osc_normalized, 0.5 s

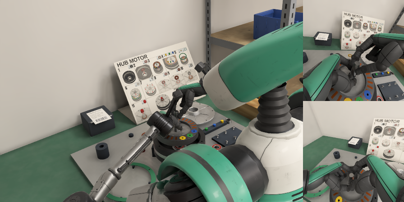R 476 -62 197, -5 61 -79, 100 7 -1, 8, tips 12 34 123, 22 56 125, 7 58 125, -10 43 56, -22 42 51. L 473 -65 150, 5 -74 -67, -100 -7 0, 8, tips 8 -36 122, 22 -56 124, 12 -63 126, -10 -43 56, -22 -42 51. Base. Camera -276 483 742, 76 -45 -46, -55 -83 -9

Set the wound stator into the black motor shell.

[0.000, 0.011, -0.034, -0.001, 0.007, -0.003, 1.00, -0.008, 0.003, 0.012, 0.000, 0.000, 0.000, 0.002, -0.014, 0.006, 0.000, 0.000, 0.000, 0.000, 0.000, 0.000, 0.004, 0.004, -0.009, -0.004, 0.015, 0.008, 1.00, 0.020, -0.002, 0.010, -0.001, 0.015, 0.001, -0.004, 0.018, -0.004, 0.000, 0.000, 0.000, 0.000, 0.000, 0.000, 0.000, 0.000, 0.000]
